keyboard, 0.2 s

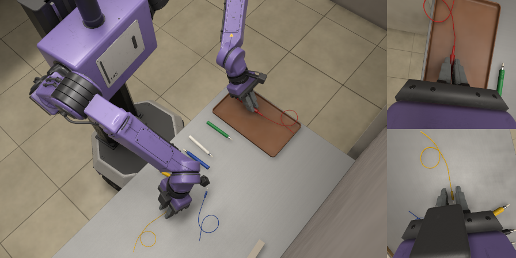R -142 1103 290, -34 91 -23, -57 0 82, 22. L 141 1098 645, 37 87 -34, -68 0 -73, 11. Camera 1120, -5 89 46, 100 6 0

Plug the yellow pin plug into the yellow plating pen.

R> r2 L> x11
